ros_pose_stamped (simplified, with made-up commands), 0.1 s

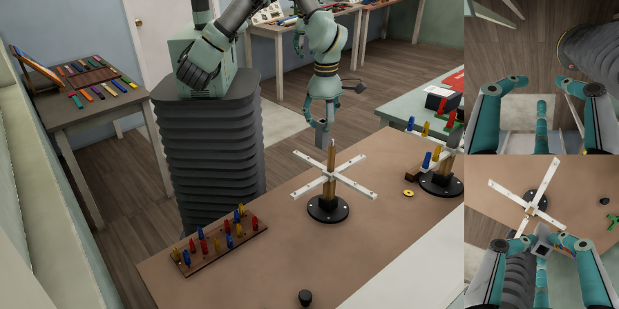R 431 -318 354, 0 0 -100, -69 -73 1, 26, tips 0 -18 145, 19 11 146, -19 11 146. L 371 300 364, 0 0 -100, -25 -97 0, 50, tips 0 33 146, 28 -17 146, -29 -17 147. Base. Camera 385 -1178 829, -21 81 -55, 98 19 -10
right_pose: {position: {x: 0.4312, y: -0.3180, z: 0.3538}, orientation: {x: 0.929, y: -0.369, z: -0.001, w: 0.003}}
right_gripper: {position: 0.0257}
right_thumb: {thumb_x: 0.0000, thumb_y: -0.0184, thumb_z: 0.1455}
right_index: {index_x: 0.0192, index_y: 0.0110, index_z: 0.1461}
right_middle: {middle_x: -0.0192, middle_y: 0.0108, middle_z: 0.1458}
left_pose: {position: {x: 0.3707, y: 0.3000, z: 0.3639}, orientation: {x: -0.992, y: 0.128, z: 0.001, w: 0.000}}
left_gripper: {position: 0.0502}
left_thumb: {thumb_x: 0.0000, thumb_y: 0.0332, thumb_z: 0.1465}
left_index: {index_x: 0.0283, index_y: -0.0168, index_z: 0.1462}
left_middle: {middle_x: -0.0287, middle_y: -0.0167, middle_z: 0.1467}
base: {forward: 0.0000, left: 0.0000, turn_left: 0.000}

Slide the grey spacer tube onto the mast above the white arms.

right_pose: {position: {x: 0.4592, y: -0.2902, z: 0.3779}, orientation: {x: 0.926, y: -0.377, z: -0.004, w: 0.000}}
right_gripper: {position: 0.0108}
right_thumb: {thumb_x: 0.0000, thumb_y: -0.0104, thumb_z: 0.1415}
right_index: {index_x: 0.0012, index_y: 0.0050, index_z: 0.1371}
right_middle: {middle_x: -0.0024, middle_y: 0.0055, middle_z: 0.1379}
left_pose: {position: {x: 0.3706, y: 0.2995, z: 0.3641}, orientation: {x: -0.992, y: 0.128, z: 0.001, w: 0.000}}
left_gripper: {position: 0.0500}
left_thumb: {thumb_x: 0.0000, thumb_y: 0.0335, thumb_z: 0.1464}
left_index: {index_x: 0.0281, index_y: -0.0169, index_z: 0.1463}
left_middle: {middle_x: -0.0281, middle_y: -0.0167, middle_z: 0.1460}
base: {forward: 0.0001, left: 0.0000, turn_left: 0.000}
